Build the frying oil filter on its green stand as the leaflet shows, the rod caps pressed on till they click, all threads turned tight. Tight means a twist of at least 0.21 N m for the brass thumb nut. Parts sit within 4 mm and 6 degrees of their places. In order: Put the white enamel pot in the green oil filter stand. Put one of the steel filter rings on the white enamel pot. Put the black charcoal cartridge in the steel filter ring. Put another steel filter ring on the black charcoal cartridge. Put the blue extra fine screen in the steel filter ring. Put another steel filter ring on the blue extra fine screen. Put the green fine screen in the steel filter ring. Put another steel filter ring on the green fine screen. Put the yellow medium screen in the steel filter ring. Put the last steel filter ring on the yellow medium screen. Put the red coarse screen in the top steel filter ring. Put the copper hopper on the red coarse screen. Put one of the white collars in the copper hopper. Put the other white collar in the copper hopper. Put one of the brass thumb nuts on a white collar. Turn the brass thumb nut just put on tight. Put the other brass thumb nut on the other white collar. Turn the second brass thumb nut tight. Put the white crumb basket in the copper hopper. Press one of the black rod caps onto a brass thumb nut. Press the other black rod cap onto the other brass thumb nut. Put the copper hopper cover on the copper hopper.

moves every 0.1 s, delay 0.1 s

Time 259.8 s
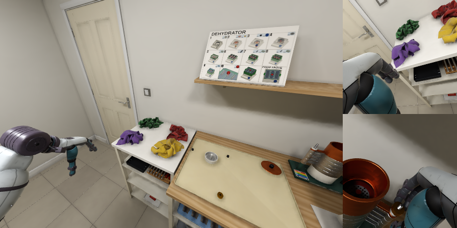C528 R753614349501600504549496587033t522532653i534588655m509583654e666575242 L392617352500600500494500400119t521514652i530370654m506370654e359625235

R503500515m500502501
R493500517i500499500
R487500514i500501500
R482500510e503505490
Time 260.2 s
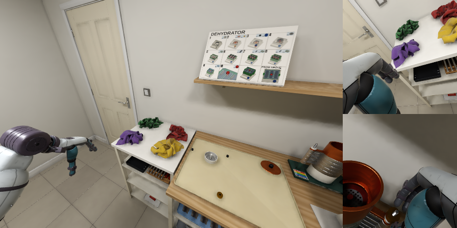C528 R753614354501600503549497587035t518528654i533583654m509584655e664574248 L392617352500600500494500400119t521514652i530370654m506370654e358625235

R480501505t505506499
R483501497t505507499
R489500489t504506499
R498500483t500501500
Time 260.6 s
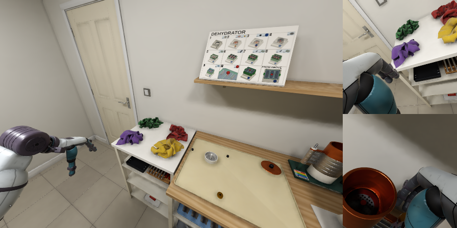C528 R746614354502600503549496587032t522532653i534584654m509584655e666576239 L392617351500600500494500400119t521514652i530370654m506370654e358625235

R506500482t499499500
R513501484
R518501489m499492497
R520501496m499490497
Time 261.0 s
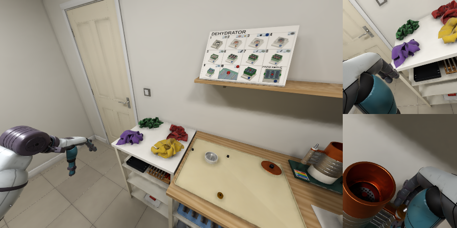C528 R749614349502600504549496587037t522532653i534588655m509590656e667575236 L392617352500600500494500400119t521514652i530370654m506370654e358625235

R518500503i499495499m499493497
R511500510i499494499m500499500
R502500515i499496500m500502501
R493500517i500499500
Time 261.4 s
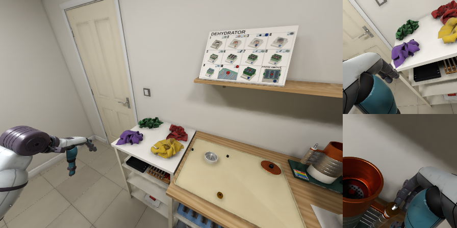C528 R755614351501600504549496587030t522532653i534584654m509582653e665573246 L392617352500600500494500400119t521514652i530370654m506370654e358625235

R487500515i500501500
R482500510
R480501505t505506500
R483501497t505508500
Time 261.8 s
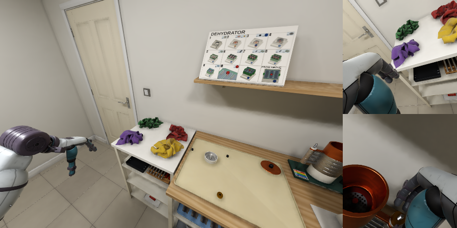C528 R750614355502600503549496587037t519527653i533584654m509584654e665575244 L392617352500600501494501400119t521514652i530370654m506370654e358625236

R489501489
R498501483t500501500
R506500482t499499500
R514501484
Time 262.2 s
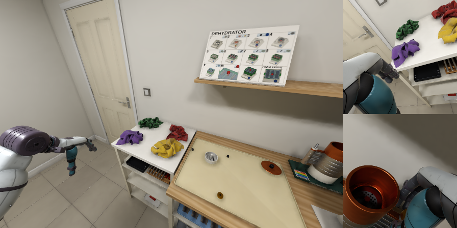C528 R746614352502600503549496587032t522533653i533584654m509588655e667577237 L392617351500600500494500400119t521514652i530370654m506370654e358625235

R519501488t499499500m500492498
R520501496i500499500m500491498
R518500502i499495500m500494498
R511500503i499494500m500499500
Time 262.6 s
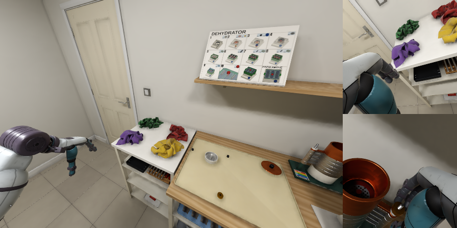C528 R752614349501600504549496587034t521532653i535589655m509584654e667575239 L392617351500600500494500400119t521514652i530370654m506370654e358625235

R505500502i499496500m500502501
Ri500499500m500502501
Ri500501500
hold
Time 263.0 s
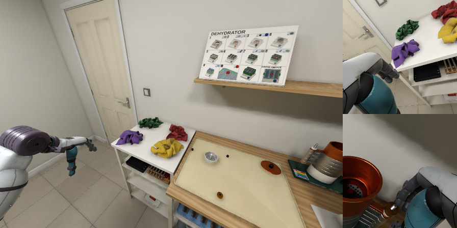C528 R755615350501600503549496587031t521532653i533583655m509584655e665574244 L392617352500600500494500400119t521514652i530370654m506370654e358625235

R500500500
R500500501
R500500507
R498500513
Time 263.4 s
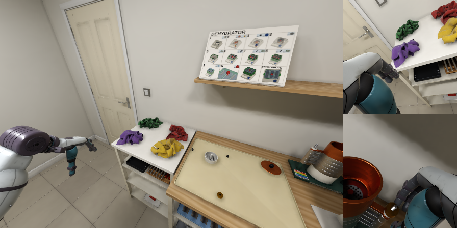C528 R755614350502600503549496587032t521532653i534584655m509584655e665574244 L392617352500600500494500400119t521514652i530370654m506370654e358625235

R493500516
R487500514
R482500510t503503500e502504491
R480501504t506506500
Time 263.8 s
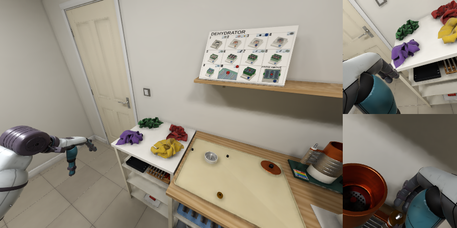C528 R751614355502600503549497587038t517526654i534584655m509584655e664574246 L392617352500600500494500400119t521514652i530370654m506370654e358625236

R483501497t506508499
R489502489t504507499
R498500484t500501500
R507499481t499499500
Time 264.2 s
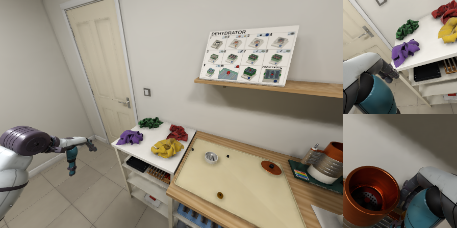C528 R746615353502600503549496587031t523534653i534584655m509585655e666576239 L392617352500600500494500400119t521514652i530370654m506370654e358625235

R514501484t498498500
R519501488m499493498
R519500496m499491497
R518500502499500500500m500494498
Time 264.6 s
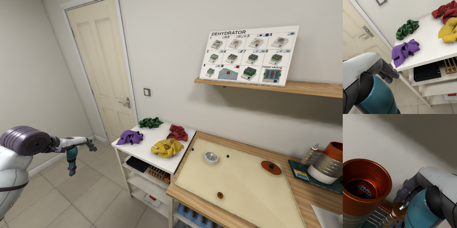C528 R751615349502600504548496587034t521532653i535589656m509585655e667576237 L392617352500600500494500400119t521514652i530370654m506370654e359625235

R512500510i499494499m500499500
R504500515i499496499m500502501
R493499516i500499500
R486499514i500501500
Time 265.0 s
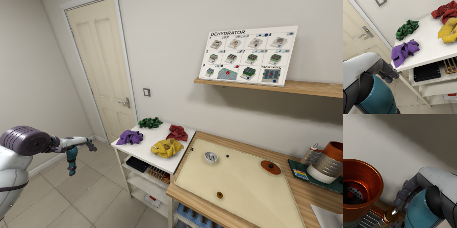C528 R754615353501600503548497587032t520531653i533583655m509583654e664573247 L392617352500600500494500400119t521514652i530370654m506370654e358625236

R482500509t503502500
R480501505t506505500
R483501497t507507500
R489501490t504505499
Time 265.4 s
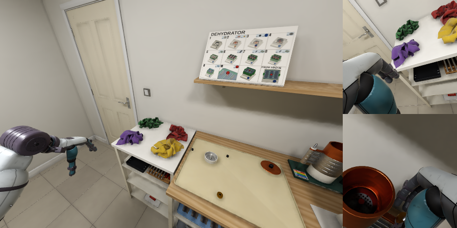C528 R748615356502600503548497587034t521530654i534584655m509584655e665575245 L392617352500600501494501400119t521514652i530370654m506370654e358625236

R498500483t500501500
R506500482t498499500
R514500484m500497499
R519501488m499493498
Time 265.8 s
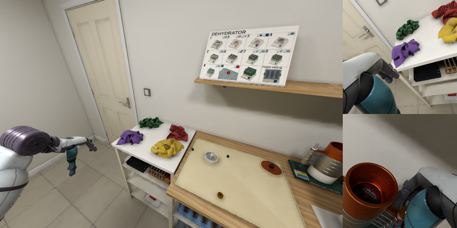C528 R747615350502600503548496588035t522532653i534584655m510592656e667577236 L392617352500600500494501400119t521514652i530370654m506370654e359625235

R521501496m499490497
R519500502m500492498
R512500509i498494499m500499500
R503499515m500502501
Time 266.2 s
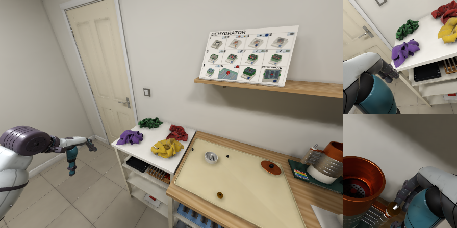C528 R754615350501600503548497588031t521532653i534585655m509582654e666575242 L392617352500600500494500400119t521514652i530370654m506370654e358625235

R493500517i500499500
R487499514i500501500
R482500509e503505489
R480500505t506505500
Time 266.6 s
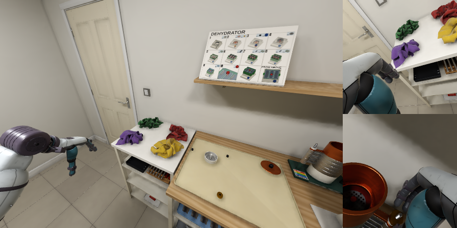C528 R752615355502600503548497587037t515527653i533584655m509584655e664574248 L392617352500600500494500400119t521514652i530370654m506370654e358625235

R482501498t509507499
R488501490t505506499
R498500484t500501500
R506500482t498499500
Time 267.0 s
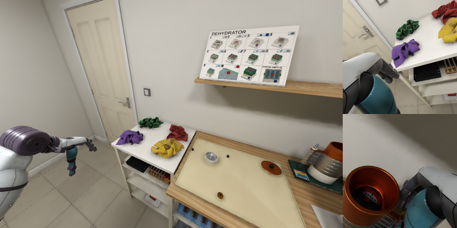C528 R746615353502600503548497587031t523534653i533584655m509585655e666576239 L392617352500600500494500400119t521514652i530370654m506370654e359625235

R514501484t498498500
R520501487m499492498
R521500496i500499500m499490497
R519500501m500492497
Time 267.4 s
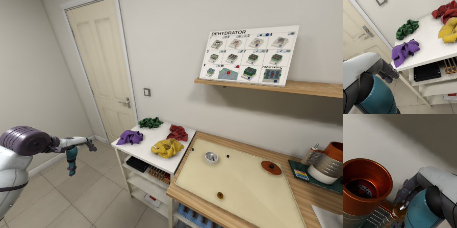C528 R751615349502600503548496588035t522532653i534589655m509585655e667576237 L392617352500600500494500400119t521514652i530370654m506370654e358625235

R512500503i499494499m500499500
Rm500502501
Rm500503501
Ri500501500
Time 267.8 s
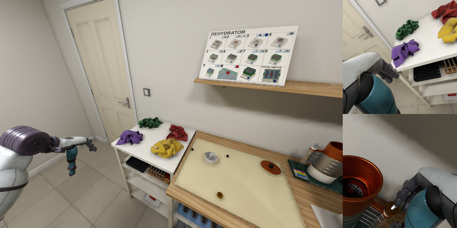C528 R755615350501600503548497587031t522532653i533583654m509583654e665574244 L392617352500600500494500400119t521514652i530370654m506370654e358625235

Ri500501500
R500500500
hold
R496499502
R491499504
